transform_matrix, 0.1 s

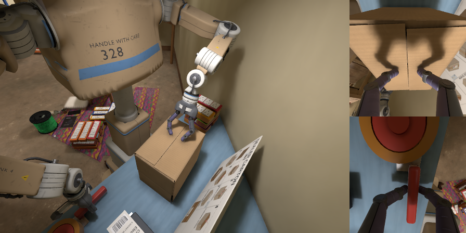R 237 -376 38, 0 -1 -100, -100 -9 1, 15, tips 0 -5 144, 0 27 146. L 350 2 234, 7 -47 -88, 99 15 0, 40, tips 0 29 146, 0 -28 147. Base. Camera 579 -340 741, -42 58 -70, 76 64 7
right matrix: 0.087 -0.996 -0.004 0.237 -0.996 -0.087 -0.015 -0.376 0.014 0.005 -1.000 0.038; gripper: 0.015; thumb: 0.000 -0.005 0.144; index: 0.000 0.027 0.146
left matrix: -0.130 0.989 0.070 0.350 0.871 0.148 -0.469 0.002 -0.475 0.001 -0.880 0.234; gripper: 0.040; thumb: 0.000 0.029 0.146; index: 0.000 -0.028 0.147
base: 0.000 0.000 0.000

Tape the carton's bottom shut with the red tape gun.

right matrix: 0.086 -0.996 -0.001 0.238 -0.992 -0.086 -0.088 -0.380 0.088 0.008 -0.996 0.056; gripper: 0.001; thumb: 0.000 0.018 0.130; index: 0.000 -0.011 0.128
left matrix: -0.130 0.989 0.072 0.350 0.872 0.149 -0.467 0.001 -0.472 0.002 -0.881 0.230; gripper: 0.037; thumb: 0.000 0.027 0.146; index: 0.000 -0.026 0.148
